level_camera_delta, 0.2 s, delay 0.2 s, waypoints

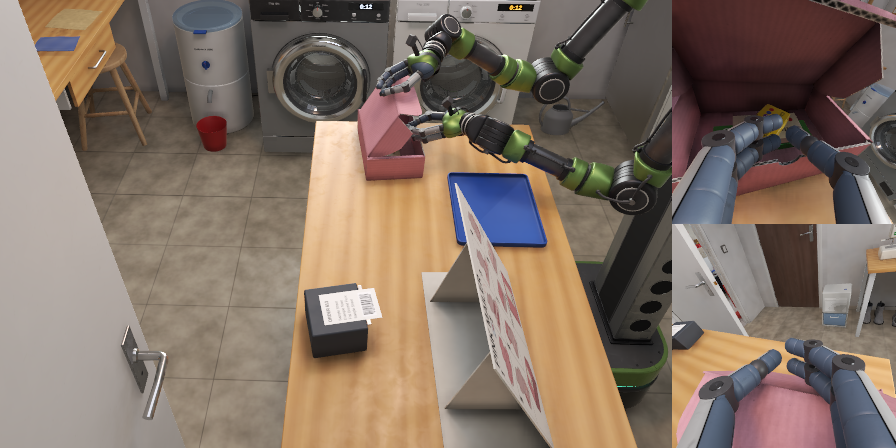R 123 819 1348, -83 38 -41, -39 14 91, 4, tips 0 -11 146, 12 10 147, -12 9 147. L 203 941 1356, -90 32 28, 25 -11 96, 4, tips 0 11 145, 12 -10 147, -12 -10 147. Base. Camera 1025, 0 69 72, 100 0 0

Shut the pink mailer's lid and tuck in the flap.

R511511499499500500501t500500500i500500500m500503500 L501504500501499499501t500500500i500500500m500500500
